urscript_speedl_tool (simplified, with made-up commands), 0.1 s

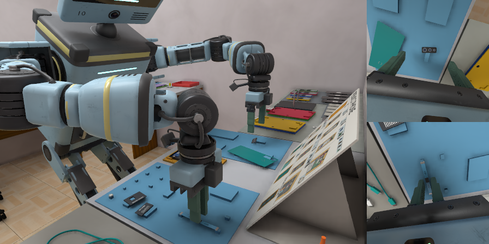R 15 315 393, 0 100 0, 57 0 82, 16. L 244 276 792, 0 100 0, 58 0 82, 100. Base. Camera 1098, -2 31 95, 100 5 0

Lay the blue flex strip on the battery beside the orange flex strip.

right: speedl(in_tool([0.000, 0.000, 0.031, 0.00, 0.00, 0.00]), a=5)
right: rq_move(218)
left: speedl(in_tool([0.000, 0.000, 0.000, 0.00, 0.00, 0.00]), a=5)
left: rq_move(24)
set_base([0.000, 0.000, 0.00])
